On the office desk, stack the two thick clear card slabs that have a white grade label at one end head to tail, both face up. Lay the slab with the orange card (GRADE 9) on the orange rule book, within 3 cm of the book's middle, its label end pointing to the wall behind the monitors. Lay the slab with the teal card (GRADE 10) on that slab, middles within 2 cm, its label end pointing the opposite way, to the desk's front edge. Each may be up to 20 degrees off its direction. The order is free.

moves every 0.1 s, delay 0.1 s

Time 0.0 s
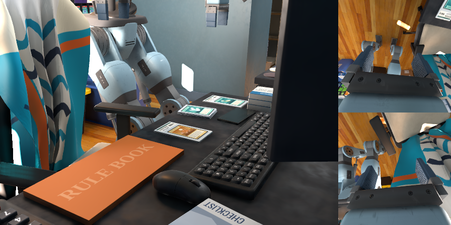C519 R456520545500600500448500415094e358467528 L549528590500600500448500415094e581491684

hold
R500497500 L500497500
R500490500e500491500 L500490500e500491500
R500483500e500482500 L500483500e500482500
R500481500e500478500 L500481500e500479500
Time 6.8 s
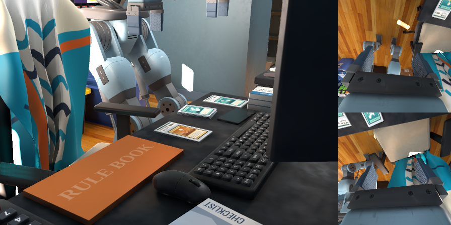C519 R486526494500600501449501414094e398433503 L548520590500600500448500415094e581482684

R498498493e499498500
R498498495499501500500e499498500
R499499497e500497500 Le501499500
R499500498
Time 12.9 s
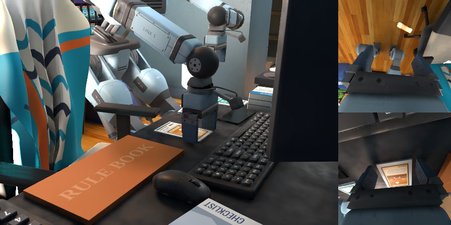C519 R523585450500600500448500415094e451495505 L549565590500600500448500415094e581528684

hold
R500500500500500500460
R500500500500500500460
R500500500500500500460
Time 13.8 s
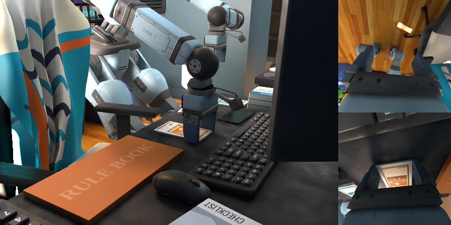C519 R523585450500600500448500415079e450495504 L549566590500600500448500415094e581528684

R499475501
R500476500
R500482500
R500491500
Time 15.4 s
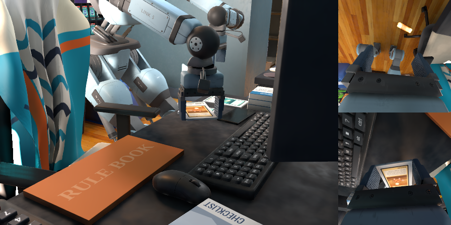C519 R523573450500600500400500496079e448486503 L549565590500600500448500415094e581528684

R500500500500554500500
R500499500500553500500
R499499500500549499500e501496499
R498500499500542499500
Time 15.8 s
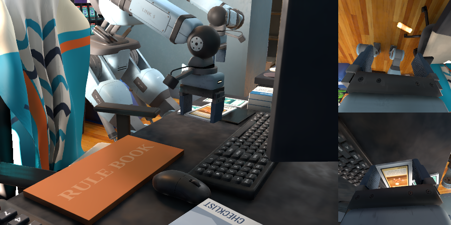C519 R523573451500600500429500570079e448485503 L549566590500600500448500415094e581528684

R492499495500532500500
R482500489500523500500
R470500482500519500500
R462500477500518500500e480500496
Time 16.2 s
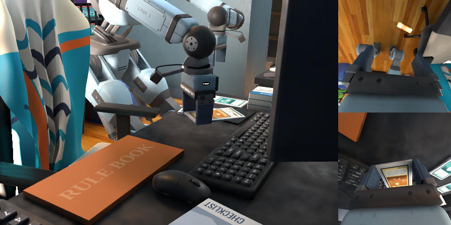C519 R519573448500600500473500596079e446484502 L549566590500600500448500415094e581528684

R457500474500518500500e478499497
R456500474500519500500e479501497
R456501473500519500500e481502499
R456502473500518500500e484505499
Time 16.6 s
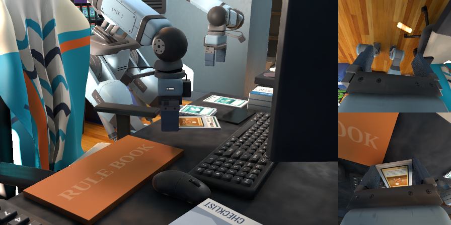C519 R501573437500600500501500600079e437484501 L549566590500600500448500415094e581528684

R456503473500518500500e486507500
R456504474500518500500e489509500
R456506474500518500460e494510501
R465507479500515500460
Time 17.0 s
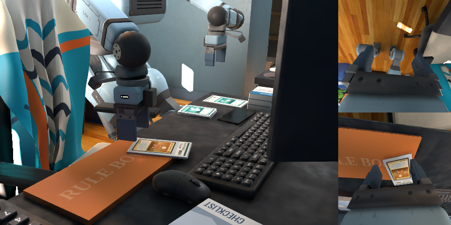C519 R482574425500600500529500596069e431487500 L549566590500600500448500415094e581528684

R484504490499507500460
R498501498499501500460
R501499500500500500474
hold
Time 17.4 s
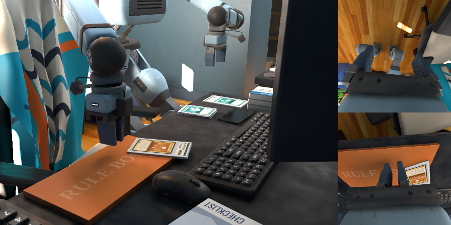C519 R473576419500600500542500591005e430490501 L549566590500600500448500415094e581528684

hold
R503500502500498500540
R508500505500497500540
R512500507500496500540
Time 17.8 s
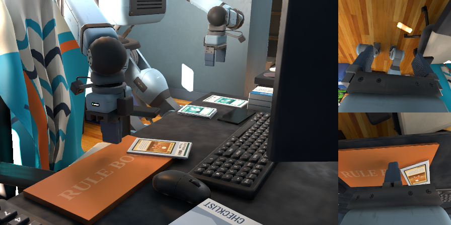C519 R473576419500600500541500591000e430490501 L549566590500600500448500415094e581528684

R515501508500494500540
R518502510500494500540
R520504511500494500540
R517506510500494500522
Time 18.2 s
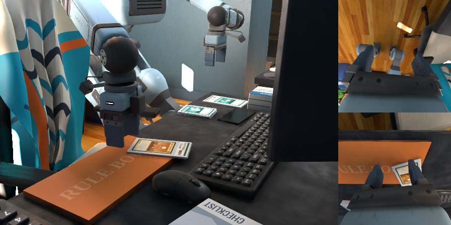C519 R480576423500600500534500594072e431489501 L549566590500600500448500415094e581528684

R514508508500494500500
R510508506500494500500
R506508504500494500500
R503507502500495500500
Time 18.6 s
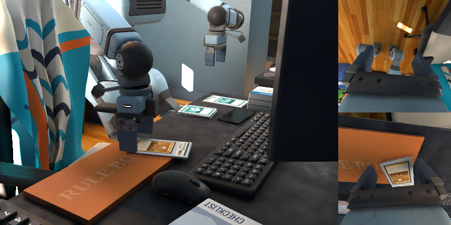C519 R486579427500600500525500597094e434490501 L549566590500600500448500415094e581528684

R501506501500496500500
R500505500
R500503499
R501502500
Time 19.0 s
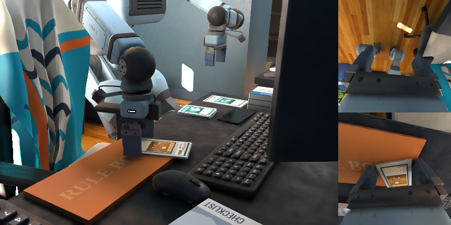C519 R487582427500600500519500598094e435492501 L549565590500600500448500415094e581528684

hold
R500501500
R500501500500500500460
R500501500500500500460
